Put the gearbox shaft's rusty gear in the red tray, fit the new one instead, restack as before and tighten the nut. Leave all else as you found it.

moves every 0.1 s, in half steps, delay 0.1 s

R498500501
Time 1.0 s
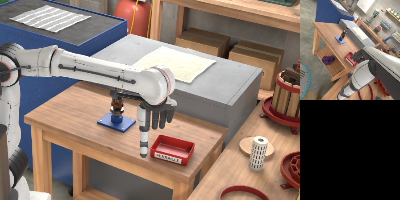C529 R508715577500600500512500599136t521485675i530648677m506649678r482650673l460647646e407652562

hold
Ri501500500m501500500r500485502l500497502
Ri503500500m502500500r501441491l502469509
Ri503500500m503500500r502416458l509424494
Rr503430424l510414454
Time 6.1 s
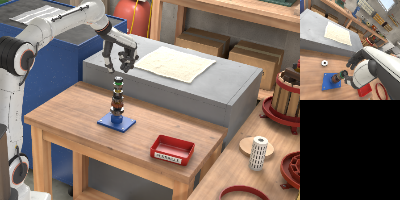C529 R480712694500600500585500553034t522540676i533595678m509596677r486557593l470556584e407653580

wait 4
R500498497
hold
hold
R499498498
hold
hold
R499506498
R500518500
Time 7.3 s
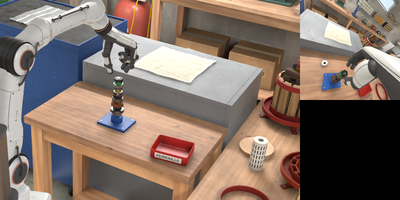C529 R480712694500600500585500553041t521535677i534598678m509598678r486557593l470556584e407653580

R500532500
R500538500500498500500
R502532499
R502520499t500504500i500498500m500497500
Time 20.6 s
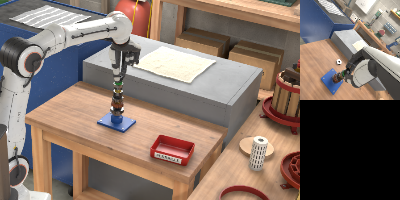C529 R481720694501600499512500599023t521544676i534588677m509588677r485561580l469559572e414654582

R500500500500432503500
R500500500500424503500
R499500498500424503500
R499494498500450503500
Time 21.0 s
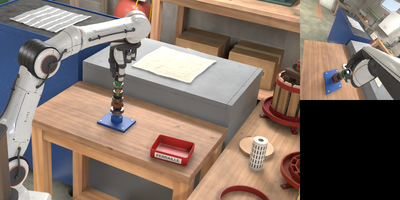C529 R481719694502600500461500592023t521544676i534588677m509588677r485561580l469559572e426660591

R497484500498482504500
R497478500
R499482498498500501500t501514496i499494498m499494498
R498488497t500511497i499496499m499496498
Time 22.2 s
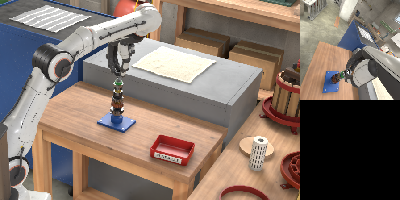C529 R481714694500600500442500582023t521544676i534589677m509588678r486561579l469559572e432665597

R527482470500530500500
R529488466502534499500t501512497i499494499m500494498
R529492466502536499500t501514496i498493498
R528496467500536500500t501516496i498492498m500493497
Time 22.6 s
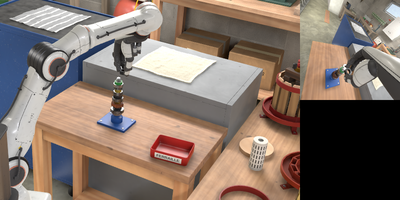C529 R487710688500600500461500592023t521544676i534589678m509588678r486561579l469559572e429661591

R526506471500536500500
R522512476500536497500
R517520480500536497500t501515496
R516530481500536497500
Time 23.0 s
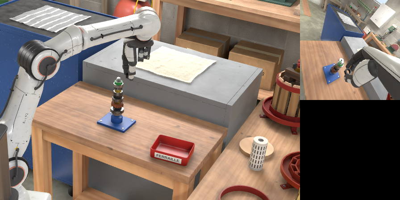C529 R493711682499600500487500599022t521545676i533589678m509588678r486561579l469559572e423657584

R513538483500536497500
R509540486500536500500
R509542488500536500500
R509544488500534497500
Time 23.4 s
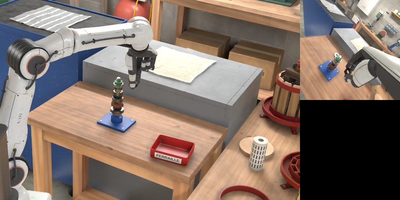C529 R496719679499600500515500599023t521545676i533589678m509588678r486561579l469559572e417654579

R509544488500534497500
R509544488500536497500
R510544487499536498500
R509544488499536498500
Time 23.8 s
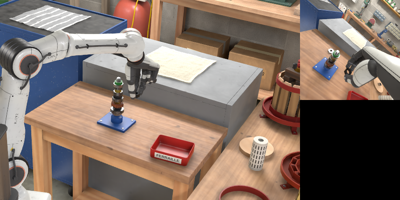C529 R498729676499600501541500591022t521545676i533589678m509588678r486561579l469559572e413653576

R509544488499536498500
R510546487499536498500
R510544487499534498500
R509544488499534498500
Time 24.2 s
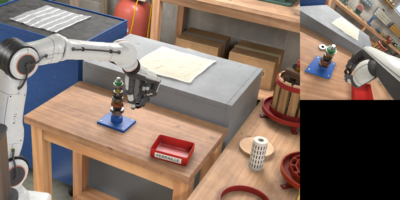C529 R501739674499600500565500576022t521545676i533589678m509588678r486561579l469559572e411653575

R509544488499536498500
R510546490499536498500
R512550489498536497500
R512556489498534497500
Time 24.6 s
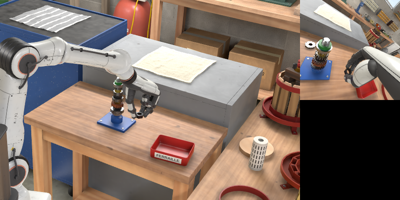C529 R503749671499600501583501556022t521545676i533589678m509588678r486561579l469559572e411653577

R507566492499524498500
R504574495499512498500
R500564497499506498500
R499544498
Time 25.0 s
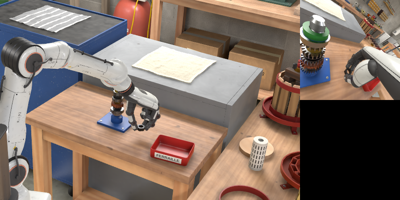C529 R505763670500600500592500540022t521545676i533589678m509588678r486561579l469559572e415655581

R499526498
R499518498t500510497i499494498m500495498
hold
R499508498t501512497
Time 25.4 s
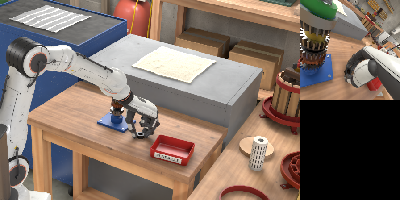C529 R505770670500600500592500539023t521544676i533589678m509588678r486561579l469559572e417655584

Rt501513497i499493498m500493498
Rt502515496i499492498
hold
R499504498m499492497
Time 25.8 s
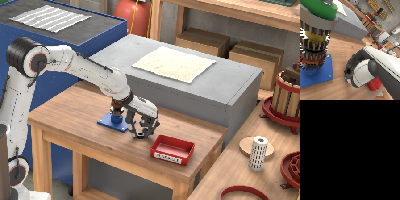C529 R505770670500600500592500539023t521544676i534589678m509588678r486561579l469559572e417655584

R499500498t501512497i499494498m500494498
R499498498t500505499i500498499m500498499
R499496498t500499500i500501500m500501500
Rt500499500i500501500m500501500
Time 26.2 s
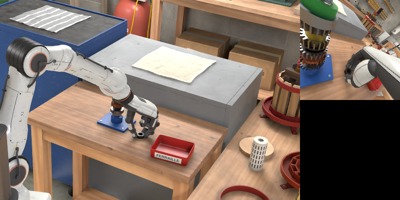C529 R505770670500600500592500539023t521544676i534589678m509589678r486561579l469559572e417655584

Rt500498500i500502500m500502500
Rt500498500i500502500m500502500
Rt500495500i500505500m500506500r500499501l500499501
Rm500506500r500498506l501498505
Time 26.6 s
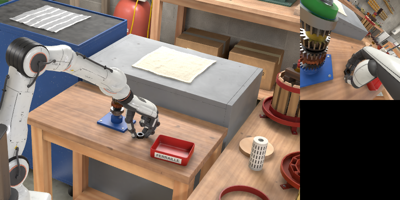C529 R505770670500600500592500539028t521542676i534591678m509591678r486561579l469559572e417655584

Rt501496500i500504500r500498505l500498504
Rr500498509l501498508
Rr500500506l500499505
Rt500497501i499502501m500502500r500500505l501500504
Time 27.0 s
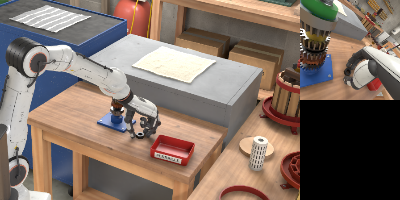C529 R505770670500600500592500539038t521537676i534596678m509597678r486559586l469557577e416655584

R499488498r500500503l501500502
R499472498t500498500i500502500l501500502
R495446504r500499502l500500502
R489424508r500499502l500500502
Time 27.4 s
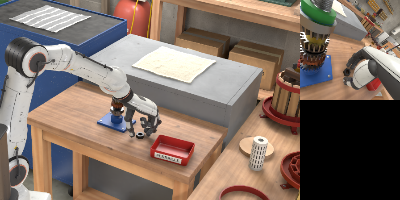C529 R505767670500600500592500539043t521534677i533598678m509599678r486558591l469556582e416655583

R480408517
R472404523l501499501
R469400528
R470402527
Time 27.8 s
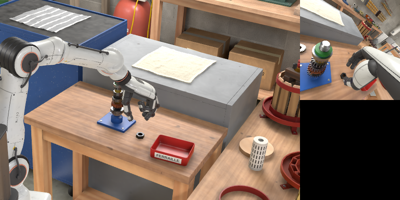C529 R501749673501600500592499539043t521534676i534599678m509599678r486557593l469556584e410653578

R470404527
R470402527
R469400528
R470406527
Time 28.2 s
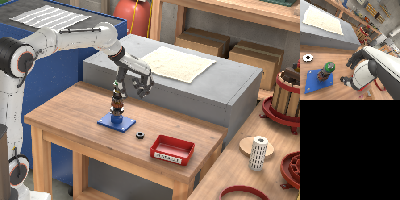C529 R495728679501600500592499539043t521534676i534599678m509599678r486557593l470555585e408653576

R470422527
R470442527
R465472533
R460498540
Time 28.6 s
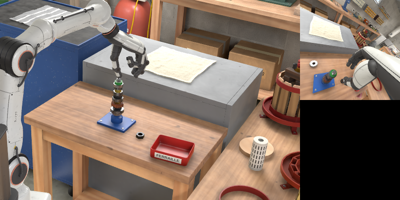C529 R488711685501600500592499539043t521534676i534599678m509599678r486557593l470555585e407653578

R462526536
R472544526
R485562514
R494570505
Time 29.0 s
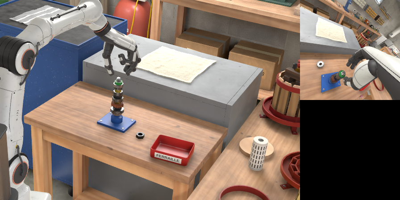C529 R481715693501600500592500539043t521534676i534599678m509599678r486557593l470555585e408654582

R499558498
R500536497t500501500i500498500m500497500
R500516497t500507500i500492500m500492500
R499506498t500504500i500496500m500497500
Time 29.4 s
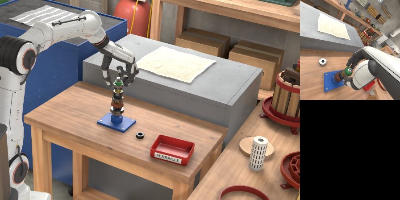C529 R480727694500600500592500539043t521534676i534599678m509598678r486557593l470555585e408654582

Rt501509498i499496499m500496498r500500499l500500499
Rt502520494i498491497m500491496r500500496l501501496
Rt503534488i498484495m499484493
Rt504536487i498482494m499482493r500500496l501501496
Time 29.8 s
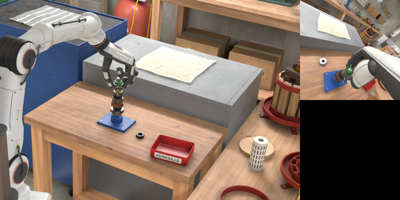C529 R480728694500600500592500539030t522542675i533594678m509594677r486557592l470556583e408654582

Ri498480494m499481493r500500496l501501497
Rt504535487i497480494r500500496l501501497
Rr500501496l500501497
Rr500501496l500501497
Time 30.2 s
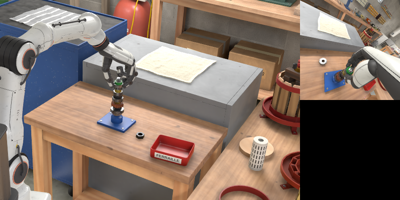C529 R480728694500600500592500539027t521543675i534593677m508592677r486557587l470557578e408654582

hold
Rt504536486r499501496l500501497
hold
R499490498
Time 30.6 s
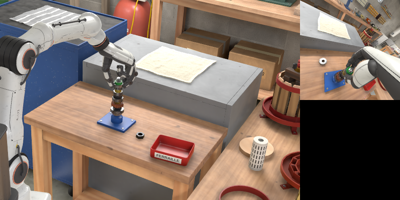C529 R480728694500600500592500539027t521543675i533593677m508592677r486558583l470558575e408654582

R499480498r500502498l500501498
R499470498
R499462498
R499456498
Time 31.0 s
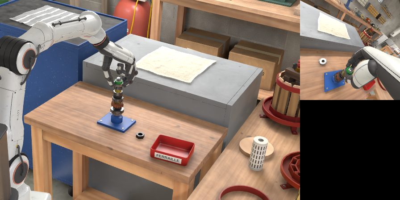C529 R480726694500600500592500539028t521544675i534593678m508592678r486560580l469560572e408654582

R499456498
R500456497
R500454497
R507458492
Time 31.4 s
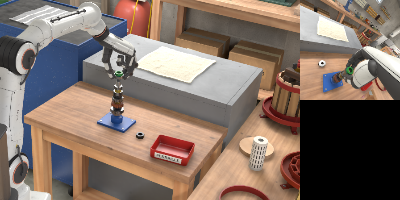C529 R480717694500600500592499539027t521544675i534593678m508592678r486560579l469560572e407654582

R512464486
R524474475
R532482466500502500500
R539500461500504500500
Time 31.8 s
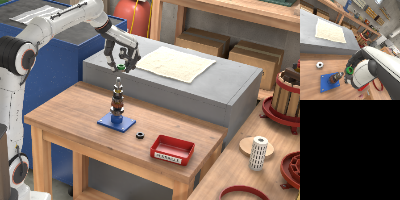C529 R483709691500600500592500539027t521544675i534593678m508592678r486560579l469560572e408653581

R540516460500504500500
R537538465
R533556468500504500500
R533576468
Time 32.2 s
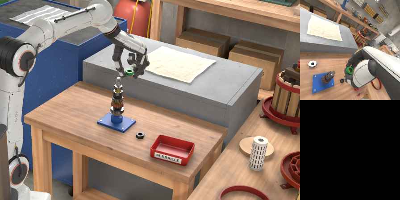C529 R491713683500600500593500537027t521544675i534593678m508592678r486560579l469560572e408653578

R537586463499506498500
R537586463
R535584464502504499500
R532572469502504499500
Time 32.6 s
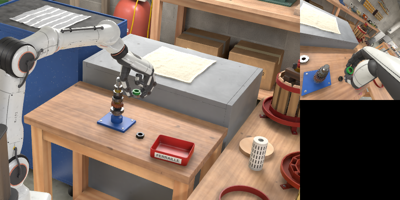C529 R499731676500600499594501534027t521544675i534593678m508592678r486560579l469560572e409653577

R525556474499504498500
R517536483
R508520491500502497500
R504508495
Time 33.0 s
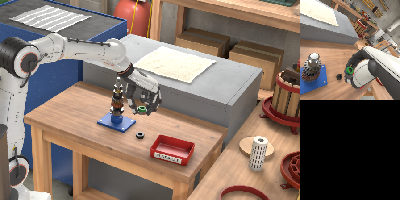C529 R505744670499600500595501532027t521544675i534593678m508592678r486560579l469560572e411653578

hold
hold
hold
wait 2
Rt503535487m500481492r499501500
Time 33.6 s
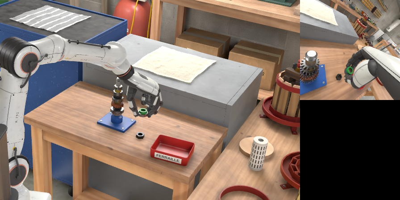C529 R506746670500600500595500531027t521544675i534593678m508592678r486560579l469560572e411653578

hold
hold
R497508500t503532488i498482494m499483492
R496520498t502526492i498486496m499486494
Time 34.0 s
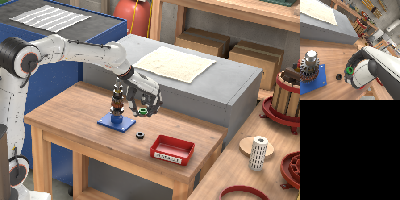C529 R506746670500600500595500531028t521543675i534593678m509592678r485561579l469560572e411653578

R495540496t501521494i498488497m499488495
R493556498t501518495i498490497m500490496
R494568499t501517496i499491498m500492497
R497568500t501515496i499492498m500493497
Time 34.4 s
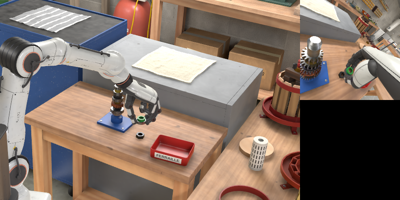C529 R504756670500600500595500531029t521542676i534592677m509592677r485561579l469560572e412654580

R499556498t501514496i499493498
R499538498
R499522498t501513497m500494498
R499516498t501513497i499494499
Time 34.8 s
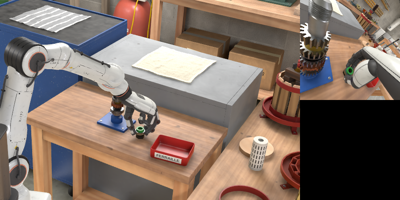C529 R504768670500600500595500531029t521542676i534592677m509592677r485561579l469560572e415655584

hold
Rt501512497
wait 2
R499502498t501506499i499497499m500497499
Rt500500501i500499500m500499500
Rt500499500i500501500m500501500
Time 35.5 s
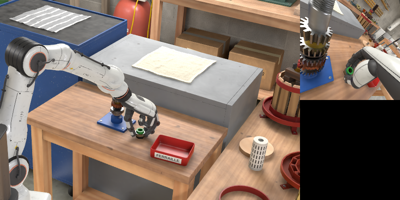C529 R504769670500600500595500531030t521541676i534593678m509592677r485561579l469560572e416655584

Rt500499500i500502500m500502500
Rt500499499i500503500m500503500
Rt500498500i500503500m500503500
Rt500496500i500503500m500503500
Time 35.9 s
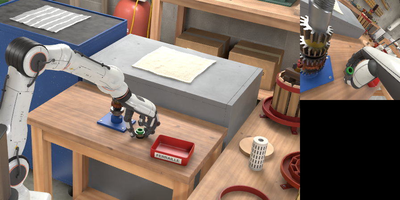C529 R504769670500600500595500531034t521539676i534595678m509595677r485561579l469560572e416655584

Rm500503500r500499502l500499502
Rt500497500i500502500r500497509l501497507
Rm500502500r501498506l501495507
Rr500499504l501499505
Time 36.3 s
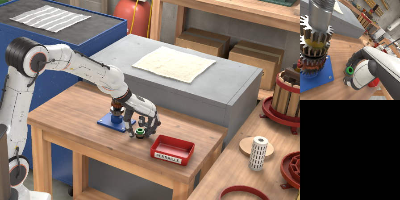C529 R504769670500600500595500531041t521535676i534598678m509598677r486558585l469557577e416655584

Rr500498505l500500504
Rt501499500l500501504
Rr500498504l501500502
Rr500500503l501500502
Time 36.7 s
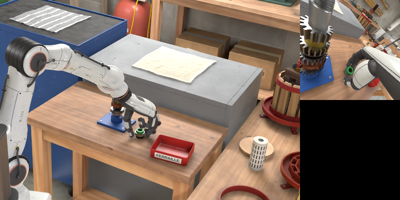C529 R504769670500600500595500531043t521535676i534599678m509599677r486556591l469556582e416655584

R499492498t500497500i500502500m500502500
R499478498r500501502
R498456501i500502500l501499501
R495430504
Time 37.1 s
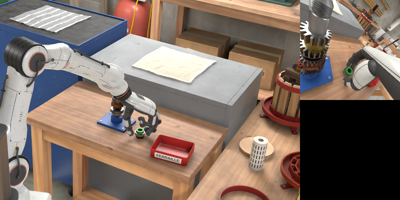C529 R504766670501600500595500531047t521532676i534601678m509601678r486557593l469556584e415655584

R487412510
R477398519500496500500
R469398525
R467396529500496503500
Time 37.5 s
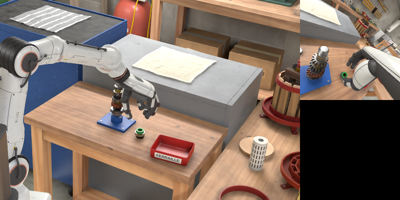C529 R501747673501600500594499533048t521532676i534601678m509601678r486557594l470556584e411653579

R467398532500496503500
R467398532498494501500
R465398531500494500500
R467402529501496502500
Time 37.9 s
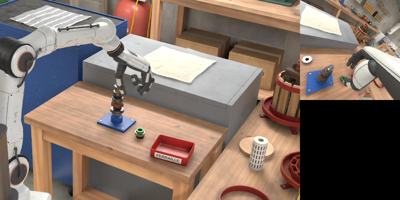C529 R494725680501600500593499536048t521532676i534601678m509601678r486557594l470556584e408653577

R468420531500496503500
R467448532
R462478536500496500500
R458508541
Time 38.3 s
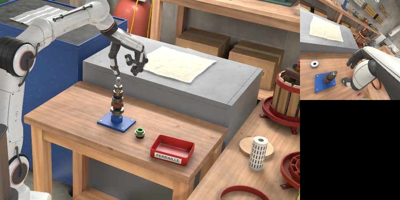C529 R487710687500600500593500538048t521532676i534601678m509601678r486557594l470556584e408653579

R463534535
R475558523501498502500
R490576510
R497590502
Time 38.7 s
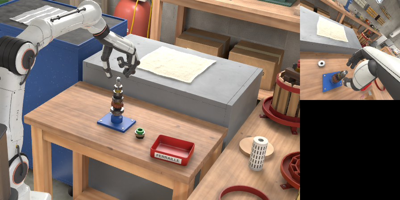C529 R480719694500600500592500539048t521532676i534601678m509601678r486557594l470556584e407654582

R499596498
R500592497
R500574497
R499550498
